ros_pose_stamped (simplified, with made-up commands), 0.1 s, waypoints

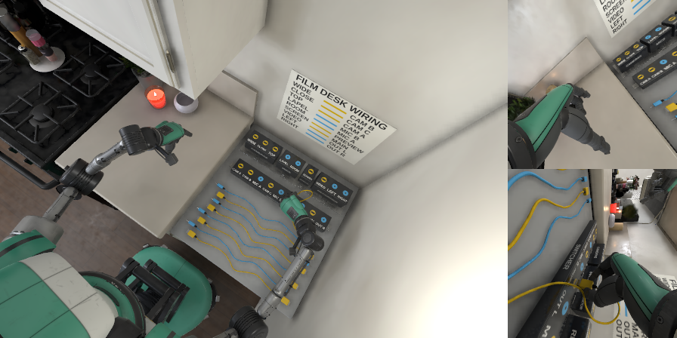R 688 -296 69, 74 6 -67, -2 100 8, 6, tips 16 32 124, 15 61 126, 6 45 63, -10 43 56, -22 42 51. L 567 126 226, 0 0 -100, -100 0 0, 72, tips 15 12 123, 15 -106 124, 6 -43 75, -10 -40 66, -21 -39 60. Base. Camera 351 -238 1028, 34 13 -93, 55 -83 8
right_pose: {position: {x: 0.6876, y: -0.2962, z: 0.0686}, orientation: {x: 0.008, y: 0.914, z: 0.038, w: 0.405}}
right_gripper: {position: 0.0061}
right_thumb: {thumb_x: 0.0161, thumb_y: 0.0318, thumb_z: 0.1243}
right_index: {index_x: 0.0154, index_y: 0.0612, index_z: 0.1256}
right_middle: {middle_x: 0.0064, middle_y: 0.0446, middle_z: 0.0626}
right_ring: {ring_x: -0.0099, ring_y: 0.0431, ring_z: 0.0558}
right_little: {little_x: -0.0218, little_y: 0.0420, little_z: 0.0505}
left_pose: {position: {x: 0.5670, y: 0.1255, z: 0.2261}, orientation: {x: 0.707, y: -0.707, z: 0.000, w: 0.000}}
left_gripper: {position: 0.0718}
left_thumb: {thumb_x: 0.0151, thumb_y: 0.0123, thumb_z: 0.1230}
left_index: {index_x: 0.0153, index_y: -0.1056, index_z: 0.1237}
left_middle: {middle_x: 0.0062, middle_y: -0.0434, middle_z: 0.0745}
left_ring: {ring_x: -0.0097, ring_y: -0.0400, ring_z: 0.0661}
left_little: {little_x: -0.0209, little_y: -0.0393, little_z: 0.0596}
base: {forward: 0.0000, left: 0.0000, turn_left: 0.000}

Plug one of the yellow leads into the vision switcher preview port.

right_pose: {position: {x: 0.6877, y: -0.2975, z: 0.0641}, orientation: {x: 0.013, y: 0.914, z: 0.036, w: 0.405}}
right_gripper: {position: 0.0000}
right_thumb: {thumb_x: 0.0168, thumb_y: 0.0478, thumb_z: 0.1193}
right_index: {index_x: 0.0185, index_y: 0.0459, index_z: 0.1206}
right_ring: {ring_x: -0.0101, ring_y: 0.0433, ring_z: 0.0556}
right_little: {little_x: -0.0214, little_y: 0.0420, little_z: 0.0504}
left_pose: {position: {x: 0.5668, y: 0.1258, z: 0.2263}, orientation: {x: 0.707, y: -0.707, z: 0.000, w: 0.000}}
left_gripper: {position: 0.0716}
left_thumb: {thumb_x: 0.0151, thumb_y: 0.0120, thumb_z: 0.1231}
left_index: {index_x: 0.0163, index_y: -0.1057, index_z: 0.1242}
left_middle: {middle_x: 0.0061, middle_y: -0.0432, middle_z: 0.0746}
left_ring: {ring_x: -0.0097, ring_y: -0.0400, ring_z: 0.0659}
left_little: {little_x: -0.0206, little_y: -0.0393, little_z: 0.0597}
base: {forward: 0.0004, left: 0.0002, turn_left: 0.000}
